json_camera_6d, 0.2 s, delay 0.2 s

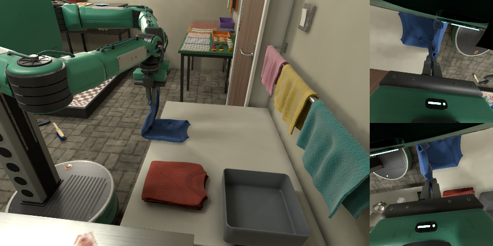R -126 -83 841, -2 83 55, 99 8 -8, 6. L -118 -142 928, -2 83 55, -99 -7 8, 4. Base. Camera 571, 3 -83 -55
{"right": {"position": [-0.126, -0.083, 0.841], "rotation": [0.108, -0.545, 0.832, 0.994, 0.080, -0.076], "gripper": 0.006}, "left": {"position": [-0.118, -0.142, 0.928], "rotation": [-0.102, 0.547, -0.831, -0.995, -0.069, 0.076], "gripper": 0.004}, "base": [0.000, 0.000, 0.000]}

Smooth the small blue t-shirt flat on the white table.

{"right": {"position": [-0.084, -0.061, 0.849], "rotation": [0.107, -0.542, 0.834, 0.987, 0.156, -0.025], "gripper": 0.006}, "left": {"position": [-0.076, -0.121, 0.936], "rotation": [-0.103, 0.542, -0.834, -0.989, -0.146, 0.027], "gripper": 0.000}, "base": [0.000, 0.000, 0.000]}
